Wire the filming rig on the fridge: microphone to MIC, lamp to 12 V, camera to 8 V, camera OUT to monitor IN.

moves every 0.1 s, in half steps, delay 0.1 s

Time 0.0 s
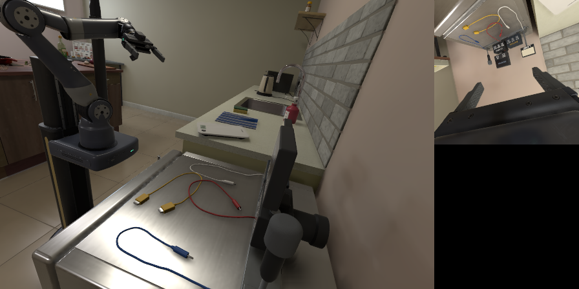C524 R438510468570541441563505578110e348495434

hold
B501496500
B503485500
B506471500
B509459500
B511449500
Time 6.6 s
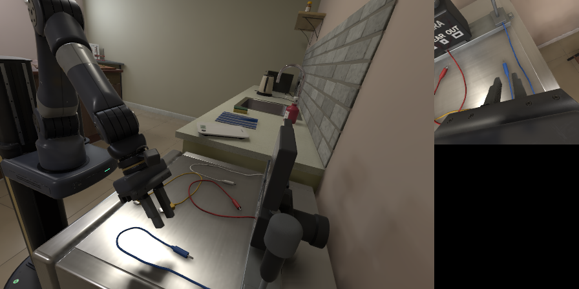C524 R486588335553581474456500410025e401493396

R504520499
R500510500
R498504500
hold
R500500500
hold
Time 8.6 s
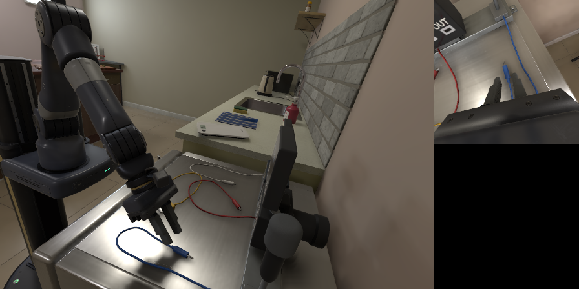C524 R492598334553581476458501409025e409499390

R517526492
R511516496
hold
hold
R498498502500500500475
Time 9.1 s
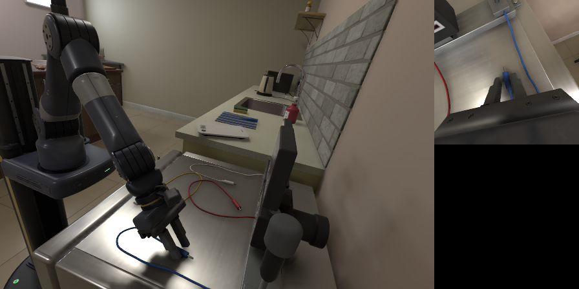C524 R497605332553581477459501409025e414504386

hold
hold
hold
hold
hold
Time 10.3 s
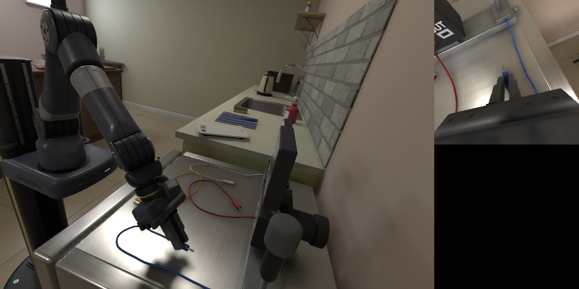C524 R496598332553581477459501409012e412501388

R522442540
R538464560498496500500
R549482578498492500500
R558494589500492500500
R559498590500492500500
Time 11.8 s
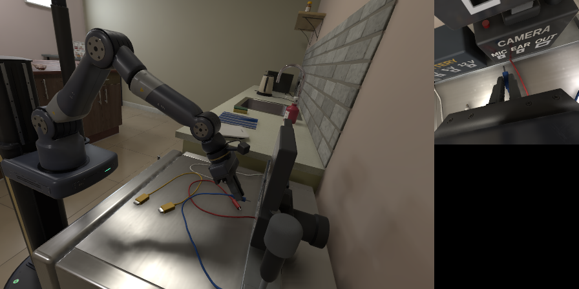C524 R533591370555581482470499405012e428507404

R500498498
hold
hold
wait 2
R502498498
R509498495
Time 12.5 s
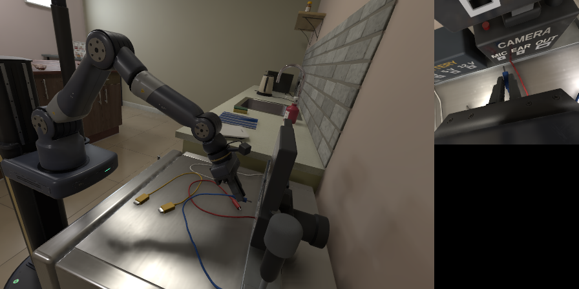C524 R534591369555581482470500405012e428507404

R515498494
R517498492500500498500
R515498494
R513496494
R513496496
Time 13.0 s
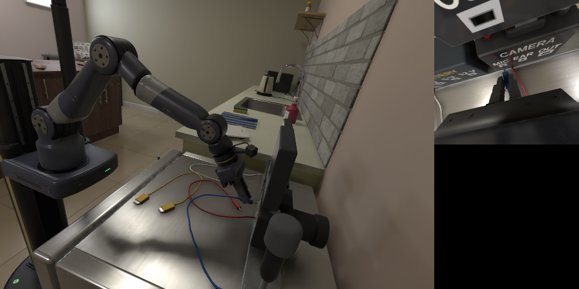C524 R538591368556581482470500405012e431510403

R511498496
hold
hold
hold
R504498499
R509498495
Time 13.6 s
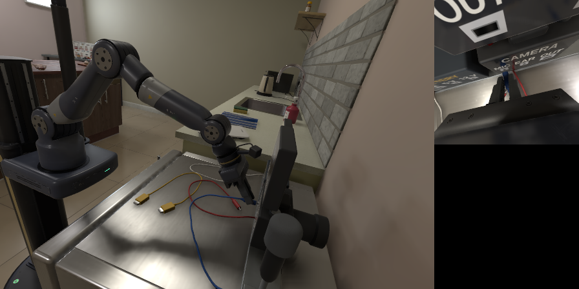C524 R540591367556581482470500405012e433512402

R513498494
R517498492
R519498493
R517498492
R519498493
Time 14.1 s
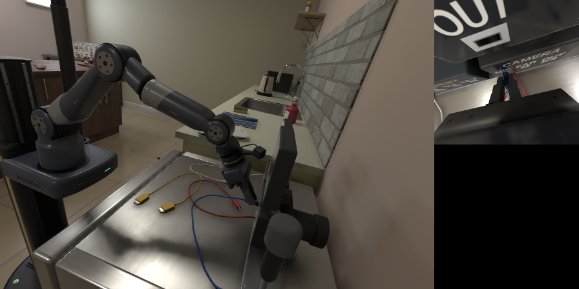C524 R542591367554582483470500405012e435515401

hold
hold
R507498497
R496498499
R494498501
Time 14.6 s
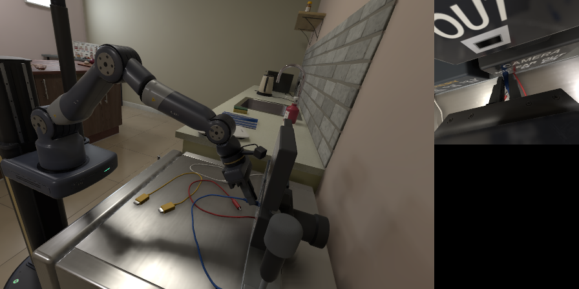C524 R542591367554582483470500405012e435515402

hold
hold
R498498500
R500498498500500500514
hold
hold
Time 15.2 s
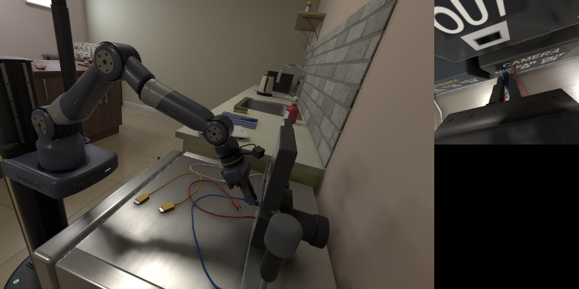C524 R542591367556581482470500405012e434514402

hold
hold
hold
hold
R493490503
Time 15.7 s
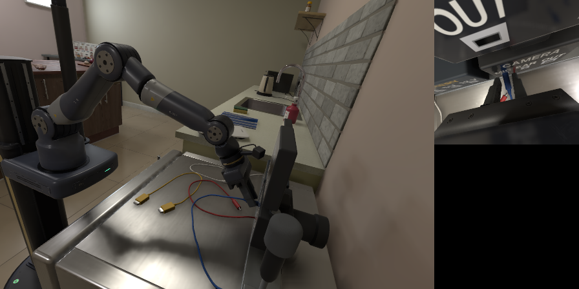C524 R542591366556581482470500405026e434514402

R485480506
R472468514
R462460527
R458466550500498500500
R459482573500496500500
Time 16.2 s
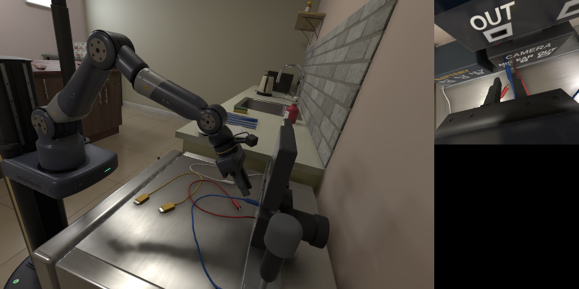C524 R536584371556581482470500405026e429508404

R460498589500496500500
R461504597500496500500
R461508599500494500500
R463510598502494500500
R469516586502496500500
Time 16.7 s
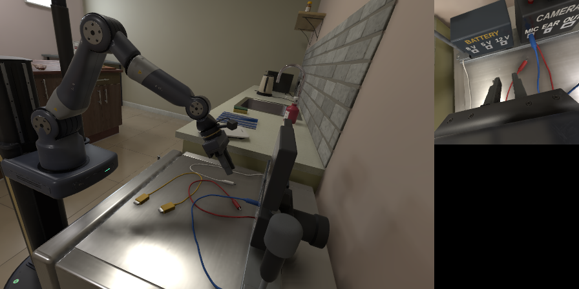C524 R526584397557581485474500403026e419498415

R475522571500496502500
R488530543
R497536518
R503532505
R502520500
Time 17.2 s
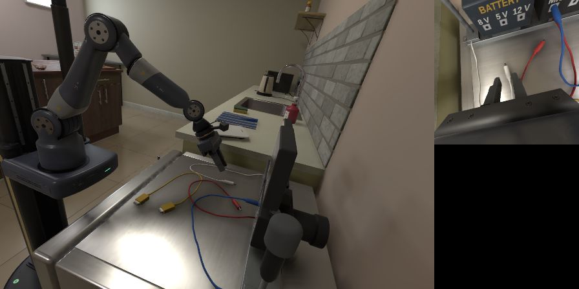C524 R522591410557581486476499403026e418497421

R500510498
R500504498
hold
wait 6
R496498497
hold
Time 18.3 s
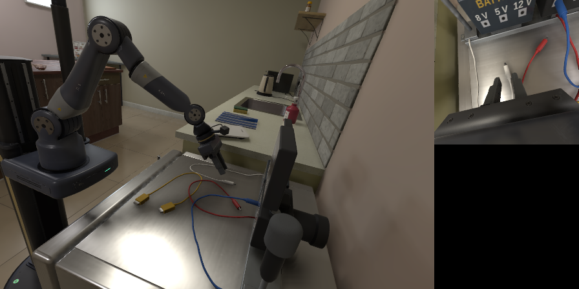C524 R523595410557581486476500403026e421498421

hold
hold
R502506498500498498500
R507512497
R513524494502498500500
R517530492
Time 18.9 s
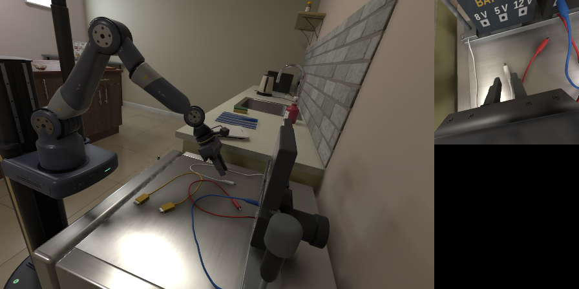C524 R524596409557581486477500403026e422499421

R519530493500498500500
R517528494
R513522496
R509512497500500498500
R504504499
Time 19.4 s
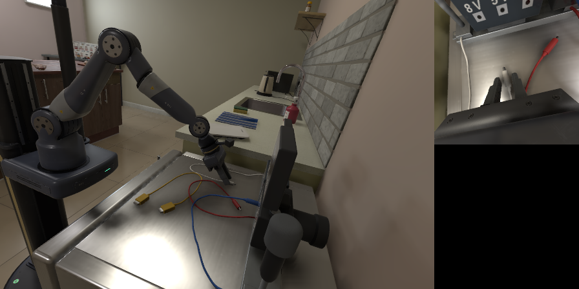C524 R529604408557581488479500402026e429505420

hold
hold
R496498499500500500474
hold
hold
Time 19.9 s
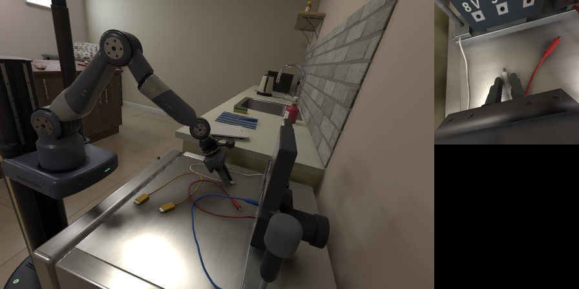C524 R530605408558581488478500402018e429505419

hold
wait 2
R498488500
R496476497
R494460489500502500500
R496446475500504500500
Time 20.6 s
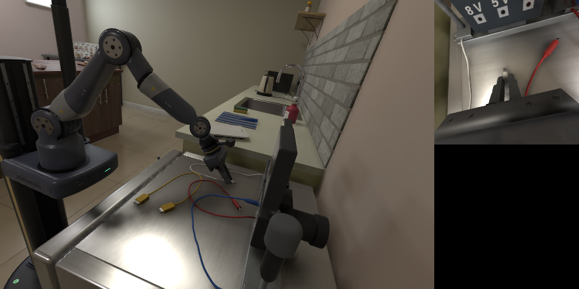C524 R529603408558581488479500402012e428504419

R499444451500506498500
R506450430498510498500
R517464428498510498500
R525482439498508500500
R537498457
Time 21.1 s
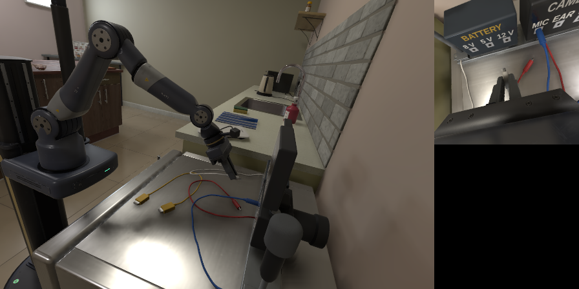C524 R531590394558580483472500404012e424502415

R543508472500502500500
R533508485
R522506491
R509502497
R502500498
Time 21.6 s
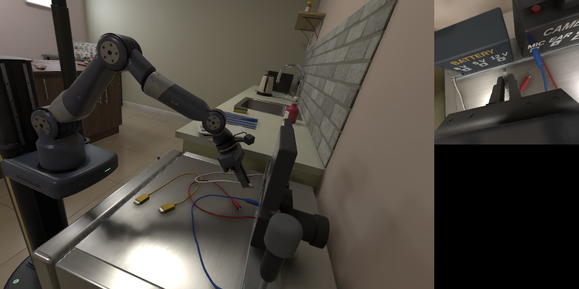C524 R541591387557580482470500405012e432509412

hold
hold
R498498500
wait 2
R507498497
R515496496
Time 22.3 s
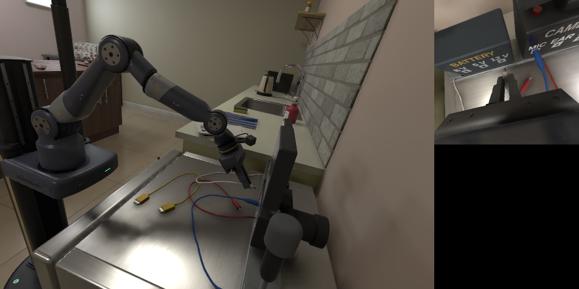C524 R541591387557580482470500405012e432509411

R517496494500502502500
R517498494
R517498494
R513498494
hold
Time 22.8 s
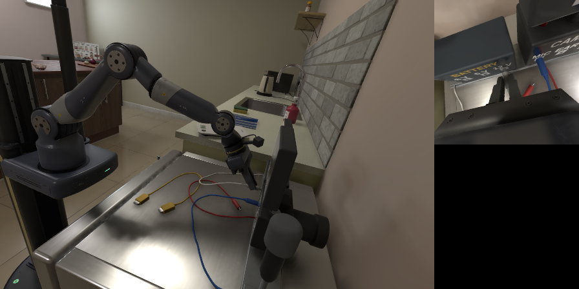C524 R546591385555581481469499405012e436513411

hold
hold
R509498495
R515498494
R517498492
R517498492
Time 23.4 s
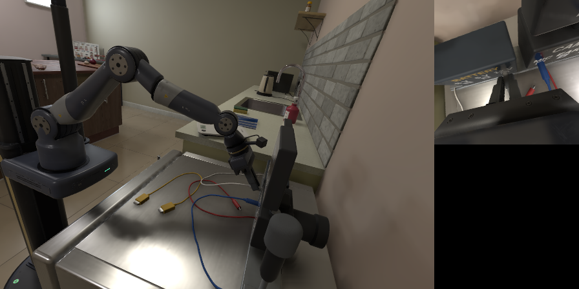C524 R548591385555582482469499405012e437515410

R519498493
hold
hold
R507498497
R496498499
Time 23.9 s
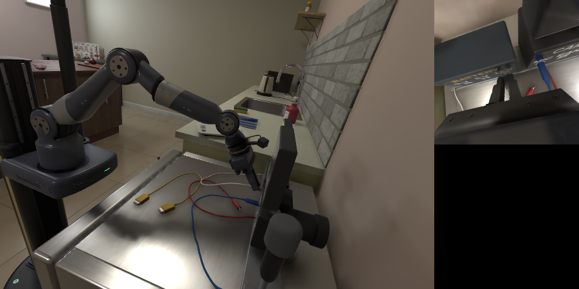C524 R548591385554582482469499405012e438516410

R494498501
hold
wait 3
R498498500
R500498498502500500514
hold
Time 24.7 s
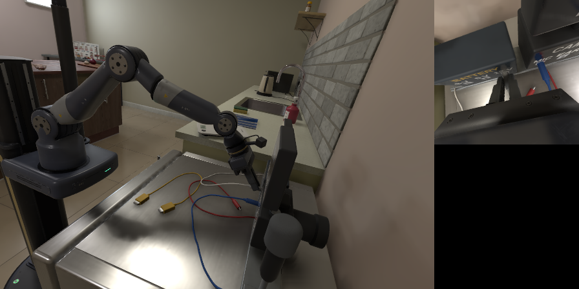C524 R548591385556581481469499405012e437515410

hold
hold
R498496500
R492490501
R485480504
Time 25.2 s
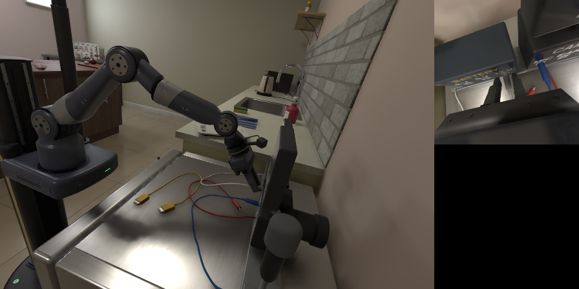C524 R548591385556581482469500405026e437515410

R475470506500504500500
R467466507500508500500
R465472507500516500500
R465484503500524500500
R469496502500530500500
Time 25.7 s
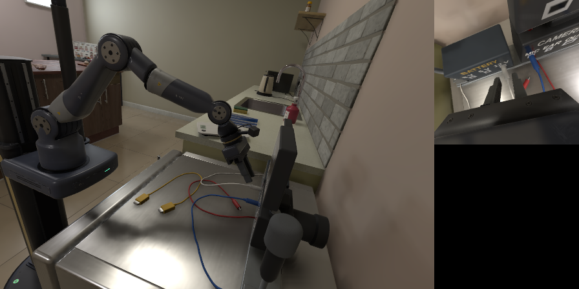C524 R541584386554581477461500408026e431508413

R470504500498536500500
R472508498498538500500
R472510498500538498500
R472512498500538500500
R470510498500538500500
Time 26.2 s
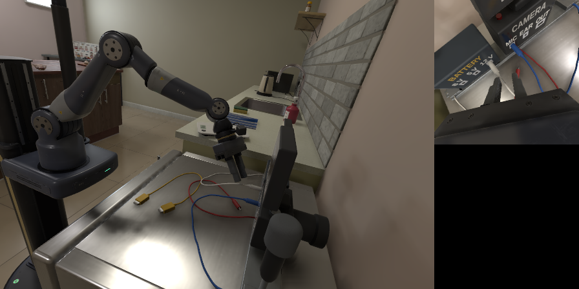C524 R534586386544581460432500427026e430506417

R472510500500538500500
R472510498500538500500
R476508500500532500500
R478506499500526500500
R484504498500518500500
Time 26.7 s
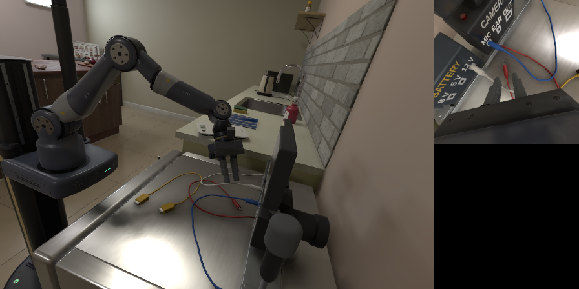C524 R527589386528581448412500453026e433508420

R490502499500510500500
R494500501500506500500
hold
hold
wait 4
R497504493
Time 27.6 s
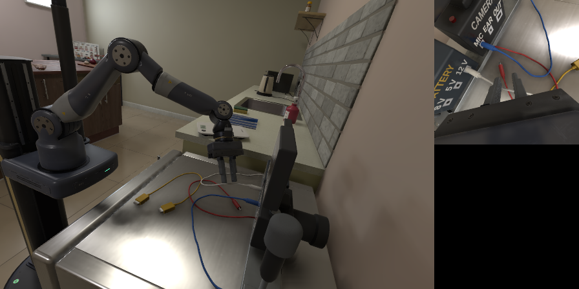C524 R525590386524581446408500460026e434510421

R500512488500498498500
R501526480
R504536474
R508536473
R511530477
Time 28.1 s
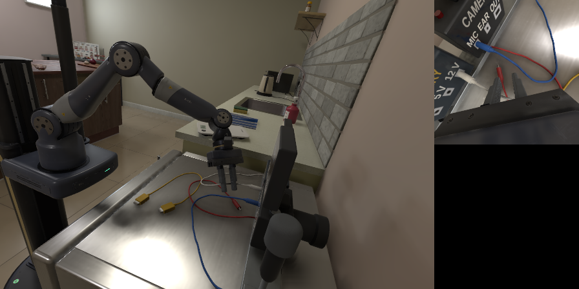C524 R527597381524581446409500459026e436512419

R520522491
R526514500
R520514499
R511516492
R506512489
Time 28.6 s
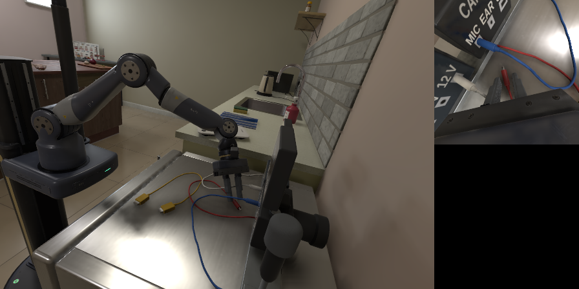C524 R532603379524581446409500459025e441519417

R503510490
hold
R498502498
R496500499500498500474
hold
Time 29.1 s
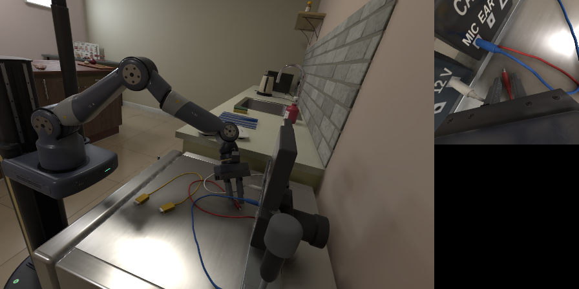C524 R533605378525580446409500459024e443521417

hold
hold
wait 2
R498488500
R498476500
R498458502
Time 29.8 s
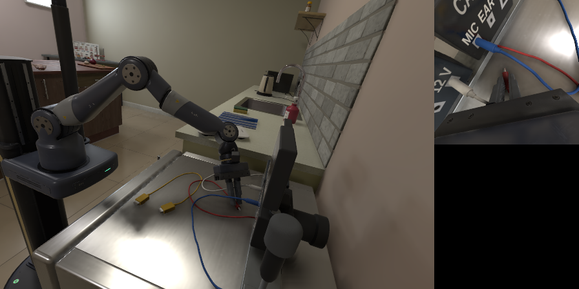C524 R533604378525581446409500458012e442520417

R497442504
R497436508500498500500
R498436512500492500500
R501450520500484500500
R502462531500478500500
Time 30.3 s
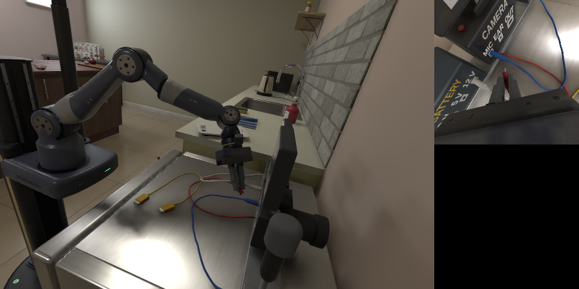C524 R533590380527580447410500455012e438514418

R502476539498472500500
R506486543500468500500
R505494545500466500500
R505500547500466498500
R505502549500464498500
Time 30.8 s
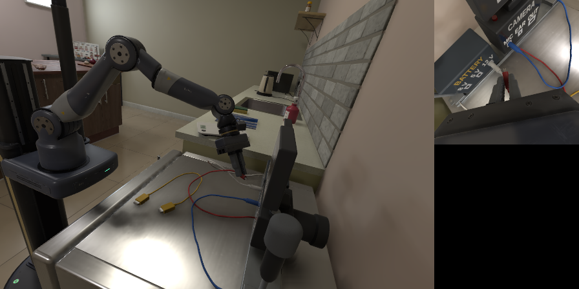C524 R535584390540580455426500433012e432508421

R505502549500464500500
R505502547500464500500
R505502545500466500500
R508504542502468500500
R513506536502472500500
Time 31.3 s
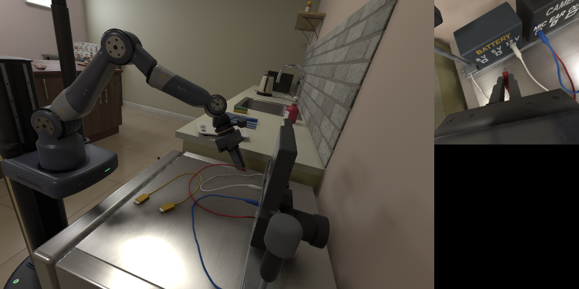C524 R537585404553580471452499412012e428504423

R519510523500478500500
R523514511500484500500
R530516500
R536518491500498498500
R528514490
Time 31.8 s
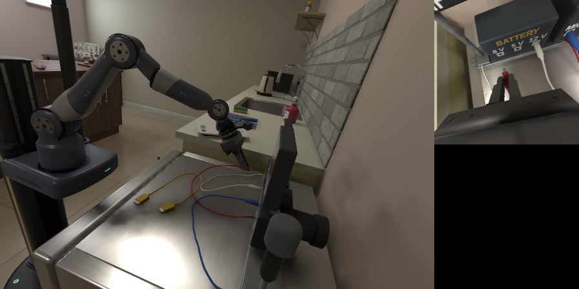C524 R543589410557580481469500405012e432508422

R515508492
R507502495
R503500496
hold
hold
